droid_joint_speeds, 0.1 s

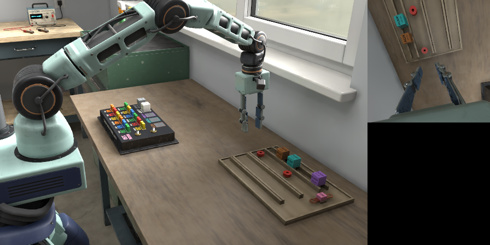R joints 4 57 21 61 -23 61 -72, 688 64 112, 7 -3 -100, -100 0 -7, 43. Torso joints 370. Base. Camera -14 -897 645, 38 83 -41, 91 -42 0

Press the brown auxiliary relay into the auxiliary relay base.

[0.21, 0.35, 0.00, -0.69, 0.02, 0.30, -0.45, 0.69, 0.000, 0.000, 0.000, 0.00]
